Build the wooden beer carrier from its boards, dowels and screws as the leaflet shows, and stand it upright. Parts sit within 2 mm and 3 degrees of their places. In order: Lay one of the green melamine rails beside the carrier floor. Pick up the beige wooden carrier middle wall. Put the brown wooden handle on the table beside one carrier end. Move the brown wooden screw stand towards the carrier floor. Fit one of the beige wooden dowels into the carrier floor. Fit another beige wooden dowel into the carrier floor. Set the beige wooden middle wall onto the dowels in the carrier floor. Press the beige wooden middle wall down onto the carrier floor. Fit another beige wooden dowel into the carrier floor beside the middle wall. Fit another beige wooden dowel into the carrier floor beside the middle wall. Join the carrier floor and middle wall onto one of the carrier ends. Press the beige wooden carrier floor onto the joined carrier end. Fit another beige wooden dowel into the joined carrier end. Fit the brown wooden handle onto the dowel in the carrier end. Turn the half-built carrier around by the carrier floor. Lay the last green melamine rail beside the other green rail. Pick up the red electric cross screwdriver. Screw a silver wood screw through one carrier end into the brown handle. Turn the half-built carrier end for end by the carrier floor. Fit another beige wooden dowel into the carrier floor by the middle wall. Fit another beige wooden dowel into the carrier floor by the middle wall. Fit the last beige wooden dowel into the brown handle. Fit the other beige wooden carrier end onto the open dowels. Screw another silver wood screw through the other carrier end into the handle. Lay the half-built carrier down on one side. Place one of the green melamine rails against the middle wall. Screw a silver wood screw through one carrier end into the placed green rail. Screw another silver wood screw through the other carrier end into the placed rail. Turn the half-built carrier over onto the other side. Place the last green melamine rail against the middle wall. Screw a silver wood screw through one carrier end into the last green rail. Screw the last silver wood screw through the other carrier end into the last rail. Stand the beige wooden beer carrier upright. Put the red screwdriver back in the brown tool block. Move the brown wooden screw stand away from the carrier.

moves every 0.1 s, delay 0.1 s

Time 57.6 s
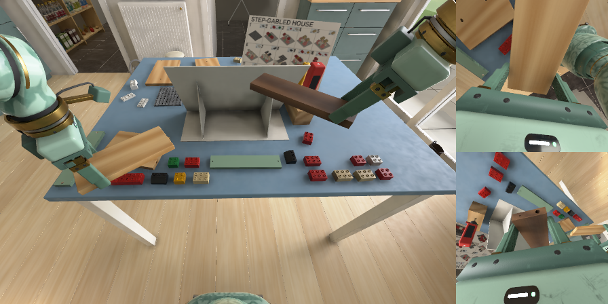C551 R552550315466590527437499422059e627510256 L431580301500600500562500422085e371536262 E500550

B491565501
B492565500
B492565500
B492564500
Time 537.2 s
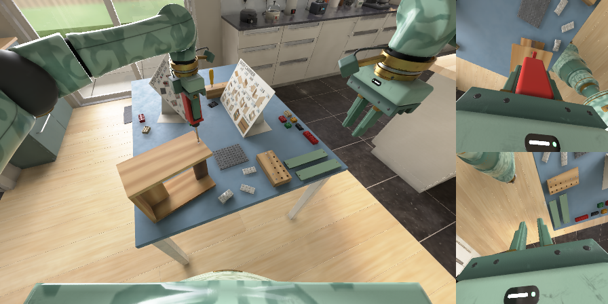C550 R571568321500600501477499597022e625529276 L473586359499600501558501418042e423533308 E500550

L501500500
L499488499
L493475493500498499500
L484468484500492499500
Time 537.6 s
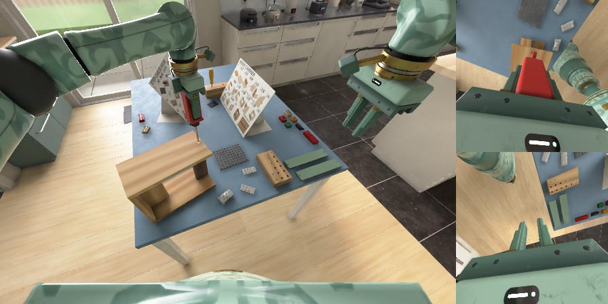C551 R571568321500600500477500597022e625529274 L473583357500600500556500417042e421530305 E500550

L471475474500487500500
L462487468500483500500
L458494466499481500500
L457494466499481500500
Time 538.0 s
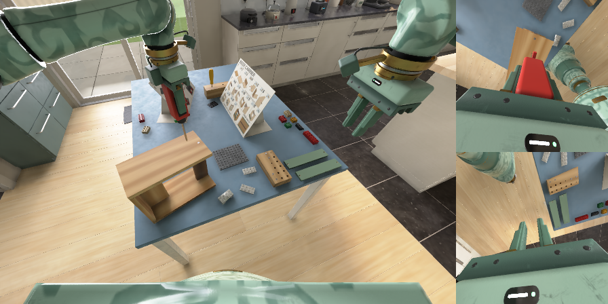C551 R571568321500600501477499597022e625529275 L463575349500600501569501428042e408525301 E500550

L459494465499481500500
L459493464499480500500
L459494464499480500500
L460494466499482500500
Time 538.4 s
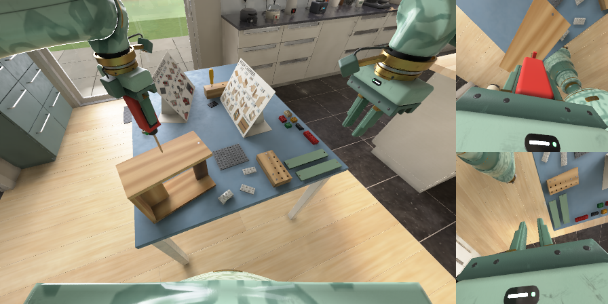C551 R571568321500600500477500597022e625529275 L443573333500600501588500453042e386521284 E500550

L467495472499485500500
L476496479499488501500
L487497489499493501500
L496498496
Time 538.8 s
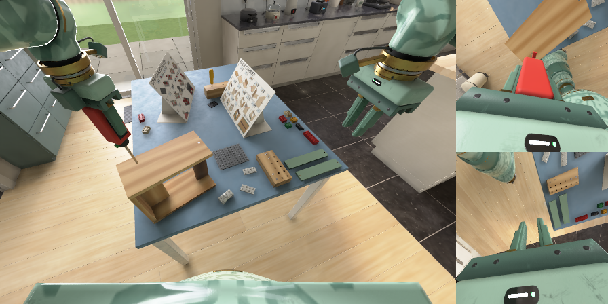C551 R571568321500600500477500597022e625529275 L431572322500600500596500471042e377522274 E500550

hold
hold
hold
B498503503
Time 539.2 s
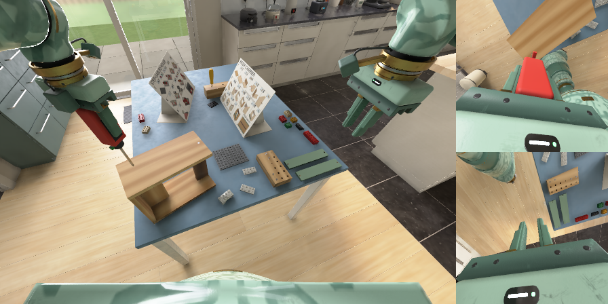C551 R571568321500600500477500597022e625529275 L431572322500600500596500472042e377521274 E500550

B493507508
B488512513
B483518518
B478523523
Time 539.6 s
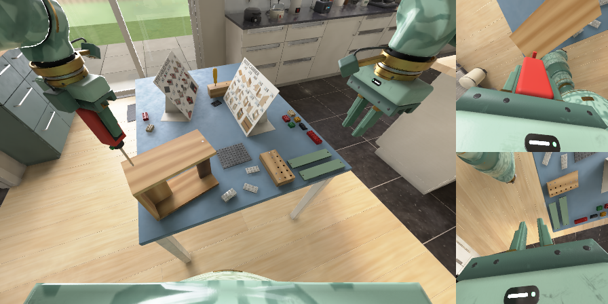C551 R571568321500600500477500597022e623529274 L430571322499600500596501472042e375521271 E500550

B474526527
B471529531
B468532534
B466534536
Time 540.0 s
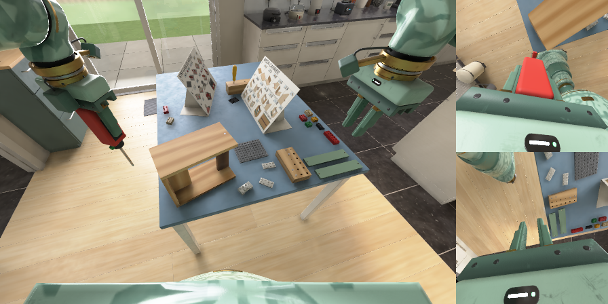C551 R571568321500600500477500597022e622529274 L430572322500600500596500472042e375521270 E500550

B465536538
B465536538
B465535537
B466534536
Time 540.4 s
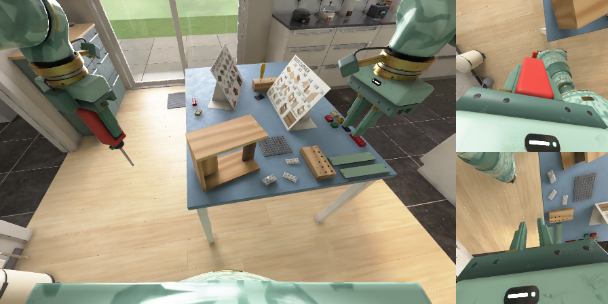C551 R571568321500600500477500597022e625529275 L431572322500600500596500472042e378521274 E500550

B468532534
B471529530
B475525527
B479522523
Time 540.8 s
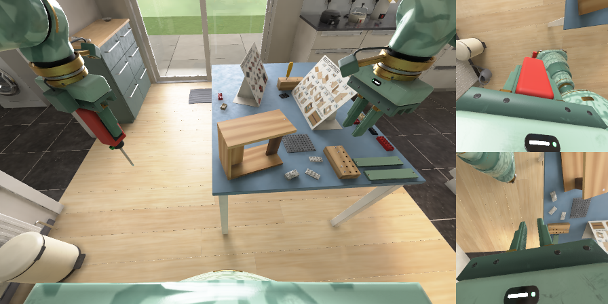C551 R571568321500600501477500597022e625529275 L431572322500600500596500472042e378521274 E500550

B484517518
B489512512
B494506507
B499504499
